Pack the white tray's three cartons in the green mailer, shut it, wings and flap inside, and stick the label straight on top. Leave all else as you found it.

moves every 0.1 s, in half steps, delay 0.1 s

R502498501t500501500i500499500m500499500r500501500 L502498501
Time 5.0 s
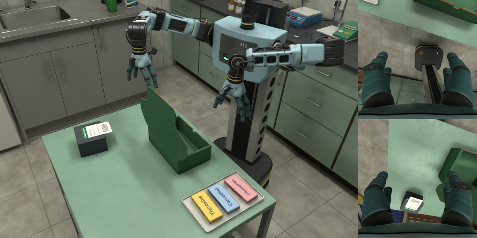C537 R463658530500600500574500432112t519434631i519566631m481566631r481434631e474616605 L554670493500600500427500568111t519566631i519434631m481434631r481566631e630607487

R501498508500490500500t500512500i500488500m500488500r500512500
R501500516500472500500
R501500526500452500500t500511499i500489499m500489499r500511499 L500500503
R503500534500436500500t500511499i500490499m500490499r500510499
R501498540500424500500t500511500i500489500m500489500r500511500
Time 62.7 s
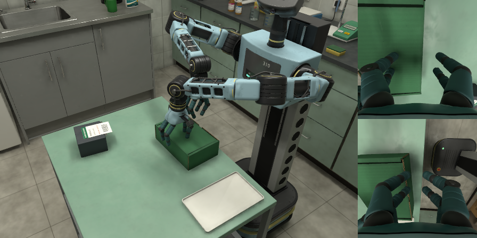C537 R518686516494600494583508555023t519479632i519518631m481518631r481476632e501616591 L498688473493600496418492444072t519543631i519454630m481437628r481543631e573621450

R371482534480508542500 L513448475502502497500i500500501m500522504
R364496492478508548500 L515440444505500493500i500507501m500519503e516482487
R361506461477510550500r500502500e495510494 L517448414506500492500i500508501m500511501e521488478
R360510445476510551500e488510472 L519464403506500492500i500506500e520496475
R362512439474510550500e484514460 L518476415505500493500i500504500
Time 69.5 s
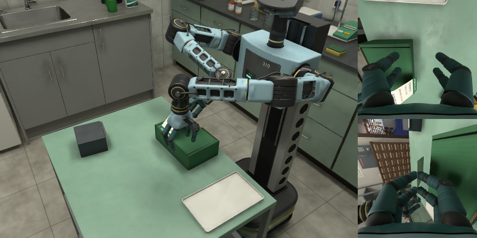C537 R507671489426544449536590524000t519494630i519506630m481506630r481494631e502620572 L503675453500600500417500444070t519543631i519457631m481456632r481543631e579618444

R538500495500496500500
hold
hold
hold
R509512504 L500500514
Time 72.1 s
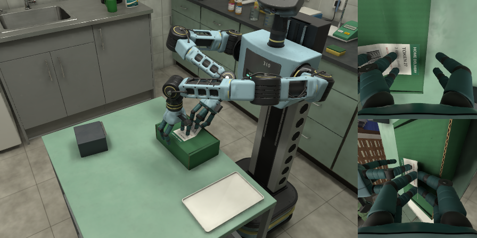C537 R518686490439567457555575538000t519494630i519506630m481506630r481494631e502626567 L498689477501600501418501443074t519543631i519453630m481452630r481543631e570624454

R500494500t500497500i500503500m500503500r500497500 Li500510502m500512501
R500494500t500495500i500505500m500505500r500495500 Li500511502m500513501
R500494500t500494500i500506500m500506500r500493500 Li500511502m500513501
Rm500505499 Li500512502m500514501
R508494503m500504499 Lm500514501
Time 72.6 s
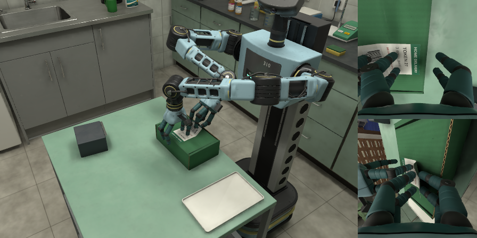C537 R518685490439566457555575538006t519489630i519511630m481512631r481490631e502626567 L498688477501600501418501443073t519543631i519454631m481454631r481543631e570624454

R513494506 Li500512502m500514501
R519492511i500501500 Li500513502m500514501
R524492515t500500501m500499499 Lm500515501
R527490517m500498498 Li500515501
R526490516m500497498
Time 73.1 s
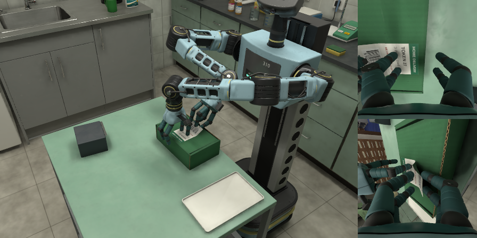C537 R520684492438566457555575537012t519486631i519515631m481518632r481486631e502625566 L498688477502600501418502443073t519543631i519454631m481457631r481543631e570624454

R524490515m500496498 Li500516501
R524490515m500495497 Li500516500
Ri500499500m500494497 Lm500509501
Rm500496498 Lm500507501
Rm500499500 Lm500505501
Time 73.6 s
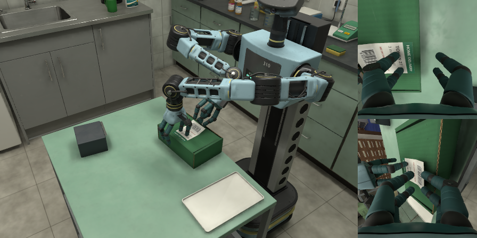C537 R524682495439566457554575538012t519486631i519515631m481515630r481486631e502625566 L498688477501600501418501443069t519543631i519458631m481463631r481543631e570624454

Rm500500501 Lm500502501
Li500511500m500501501
Li500511500m500500501
Li500511500m500499501
R497502498 Li500511500m500498501
R497504498 Lm500498501
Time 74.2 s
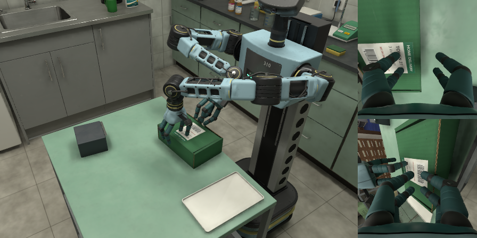C537 R525682495439566457555575538011t519486631i519514631m481514631r481486631e502625566 L498688477500600501418501443069t519543631i519458631m481462631r481543631e570624454

R497504498 Li500511500m500497501
Lm500496501
Lm500495501
Lm500495501
Lm500494501
R498496503t500490499i500509500m500510500r500491500 Li500512501m500494501
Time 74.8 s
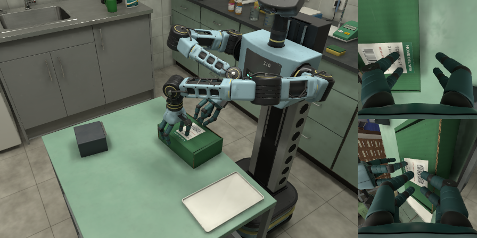C537 R524683494439566457555575538011t519486631i519514631m481514631r481486631e502625566 L498688477500600501418501442070t519543631i519457631m481461631r481543631e570624454

R492484511t500486499i500514500m500514500r500486500 Lm500493501
R483472524502500497500t500488500m500513500 L500514500m500492501
R464460543506498492500e488474582 L507496505m500492501
R442456562512498484500i500503500 L518480513494498505500m500491501
R420456578517498476500t500499500 L535468520494494505500i500511500m500494500
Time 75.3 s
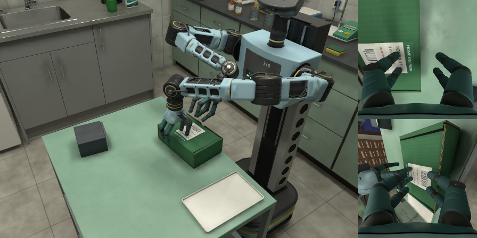C537 R520678500441569458557572540038t519473631i519527631m481527631r481473631e501623573 L498688477500600500418500442066t519543631i519460632m481456632r481543631e570623454

R406460591522498469500 L552466530497492505500i500500499m500501500e529456479
R402462597524498466500 L564478541i500492499m500504499e529460479
R401466594524498466500 L563496542500498500500i500491500e523472485
R405468585522498469500 L550514533i500493500
R418474571521498473500 L532528520
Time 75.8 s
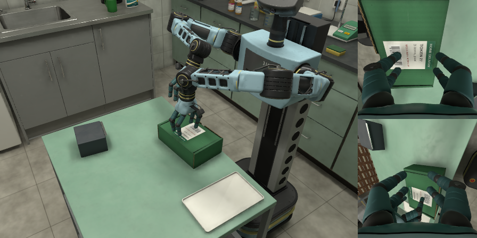C537 R499670520461587470570549552039t519472631i519528631m481528631r481472631e502623608 L509684485497600498421496439067t519543631i519460631m481457631r481543631e576615449

R436480555517498480500 L516532509
R459486537512498486500 L508530503
R481494521507500493500
R494498508
Li500499500
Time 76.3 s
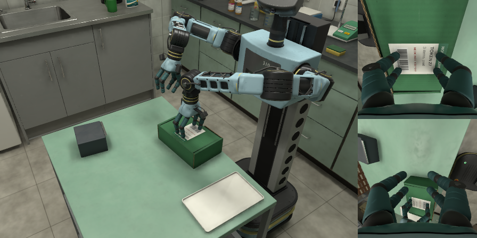C537 R488667530473594478575534557039t519472631i519528631m481528631r481472631e505625617 L512688487498600498421497439069t519544631i519458631m481457631r481544631e576616448

Lt500499500i500498500
hold
Lr500499500
Li500498500
R504498498
Li500497500
Lt500499501m500499501
R503498500
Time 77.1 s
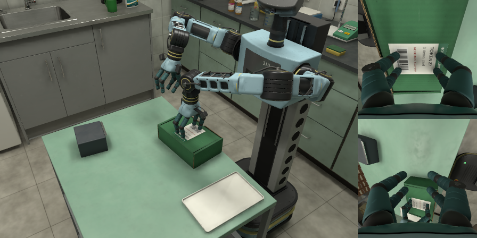C537 R488667530473594479575534557039t519472631i519528631m481528631r481472631e505625617 L512688486498600498421497439069t519543631i519458631m481457631r481543631e576616448

Lr500499501
Lt500498500i500500501
Li500501500
L495510494500502500500
L486510488500504500500r500501500
L478510482500506500500i500501500
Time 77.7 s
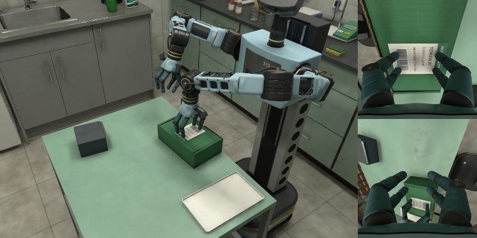C537 R488666530473594479575534557039t519472631i519528631m481528631r481472631e505625617 L511688486497600498420497440069t519542631i519456631m481455631r481541631e576616448

L472510478501508498500m500502500
L470510476501508498500t500502500m500504500
L469510475501508498500m500504500r500504500
L470510476500508500500t500504500i500502500m500504500r500503500
L473510479m500504500
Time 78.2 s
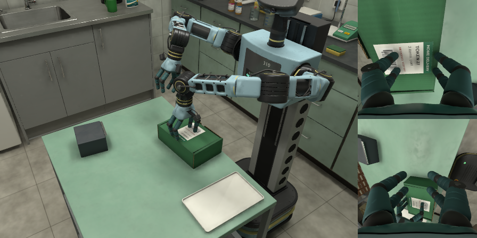C537 R488666530473594479575534557039t519472631i519528631m481528631r481472631e505625617 L505688482498600499417498444071t519541631i519454631m481454631r481543631e574619449

L480508483499504502500i500505501m500506500e492504511
Li500507501m500508501r500499500e495502507
Li500508501m500509501
Li500510501m500509501
Li500510501m500510501
Li500511501m500510501
L503496500495500507500i500511501m500510501
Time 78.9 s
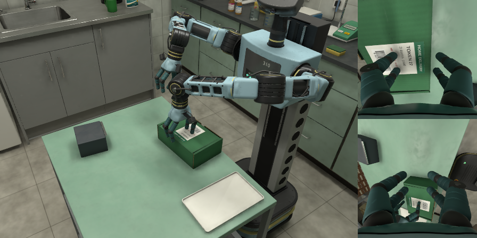C537 R488666530473594479575534557039t519472631i519528631m481528631r481472631e505625617 L502689480499600500416499446074t519543631i519453631m481454631r481543631e572621451

L508480503494498508500
L526464516491496513500i500508501m500508500
L550450530490496515500i500501500m500500499e535444485
L582460551487494518500i500495500m500495500e545434485
L606480565487494518500i500494499m500494500e546434491
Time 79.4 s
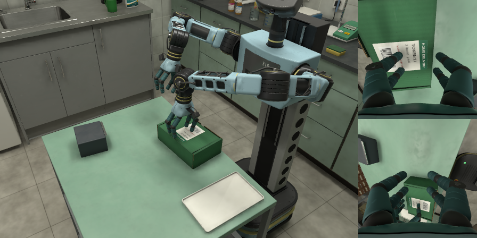C537 R488667529473594479575534557039t519472631i519528631m481528631r481472631e505625617 L505684482493600495417492445063t519543631i519463632m481464631r481543631e576615449

L620498573487492518500m500495500e542438500
L626506575487492518500e532442513
L626512575487492518500e522446528
L621518571488494516500i500499500e510452544
L592540553489494512500
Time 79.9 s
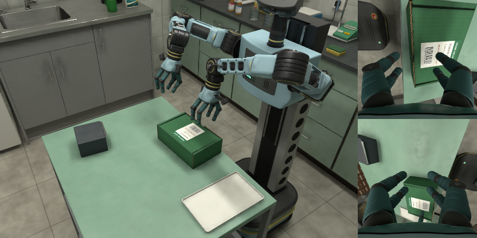C537 R488667530473594479575534557039t519472631i519528631m481528631r481472631e505625617 L530682498478596484423473442069t519543631i519458631m481457631r481543631e585601450

L557564530
L522582511
L504586498500500500500
L490566490502502501500
L480538483502506501500
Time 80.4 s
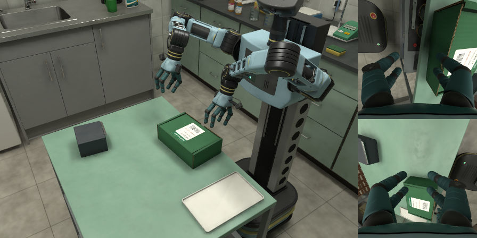C537 R488667530473594479575534557039t519472631i519528631m481528631r481472631e505625617 L541696505474594478426466442070t519543631i519457631m481457631r481543631e579600459

L473514479500508500500e497510490
L467502477500508500500e504504488
L467500477500506500500
L467498477502506501500
L469498478499506502500
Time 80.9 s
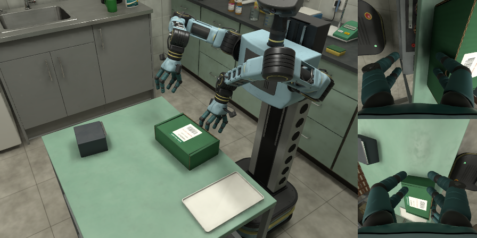C537 R488667530473594479575534557039t519472631i519528631m481528631r481472631e505625617 L535701501473594480424466445069t519543631i519457631m481457631r481543631e578603457

L472498478499506502500
L482500484
hold
L498500499502502501500
hold
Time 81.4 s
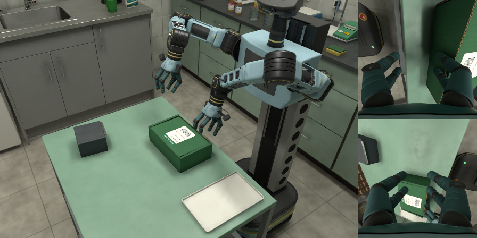C537 R488667530473594479575534557039t519472631i519528631m481528631r481472631e505625617 L529701497472594481422466448069t519543631i519457631m481457631r481543631e578605455

hold
L513490506500500500500
L525480510501500498500
L542460500503500495500
L551444480506500492500
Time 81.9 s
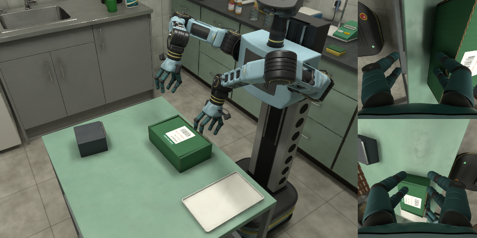C537 R488667530473594479575534557039t519472631i519528631m481528631r481472631e505626617 L531699498472594481421466448070t519543631i519457631m481457631r481543631e579604455

L555424450505498489500e581470437
L556414427506498487500e605474425
L557406413506498487500e623486420
L556406410506500487500e626500425
L553414415506500487500e617510438
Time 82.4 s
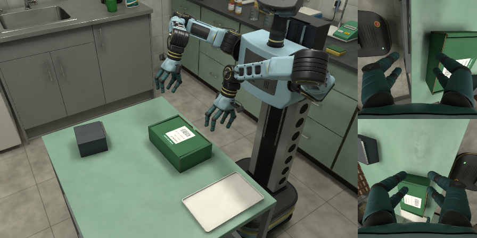C537 R488667530473594479575534557039t519472631i519528631m481528631r481472631e505625617 L542683487478597486420474446070t519543631i519457631m481457631r481543631e598598441

L548424426505500489500
L536440442504498491500
L526458460
L516476477
hold
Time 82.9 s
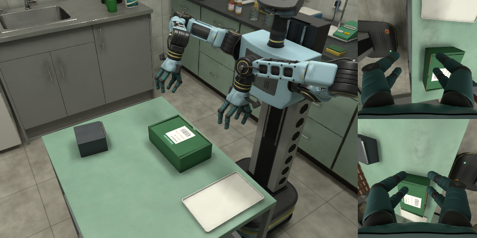C537 R488666530473594479575534557039t519472631i519528631m481528631r481472631e505626617 L552668472484598491419482445070t519543631i519457631m481457631r481543631e619601431

hold
hold
hold
hold
hold
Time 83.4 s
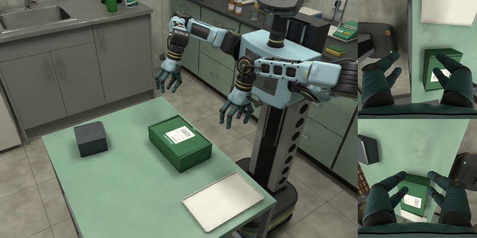C537 R488667530473594479575534557039t519472631i519528631m481528631r481472631e505626617 L552666471485598490419482445070t519543631i519457631m481457631r481543631e621602430

hold
hold
hold
hold
hold
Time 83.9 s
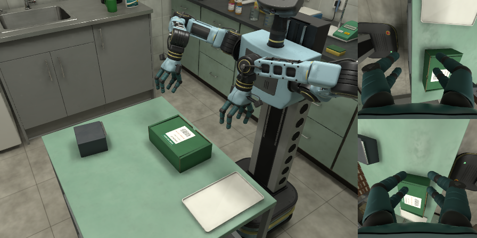C537 R488667530473594479575534557039t519472631i519528631m481528631r481472631e505626617 L552666471485598490419482445070t519543631i519457631m481457631r481543631e621602430

done
